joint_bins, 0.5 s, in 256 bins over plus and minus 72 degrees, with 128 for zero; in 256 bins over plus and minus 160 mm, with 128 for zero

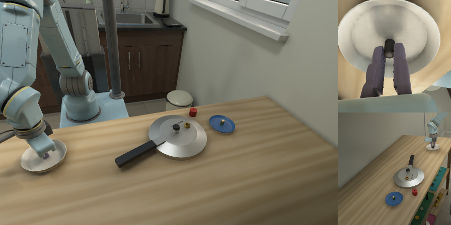R joints 14 13 -1 124 -13 50 -149, 424 -99 29, -1 -1 -100, -86 -51 1, 12. Torso joints 357. Camera 880 90 509, -70 34 -63, 35 93 10

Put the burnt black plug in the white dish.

129 128 128 128 129 128 127 98 128
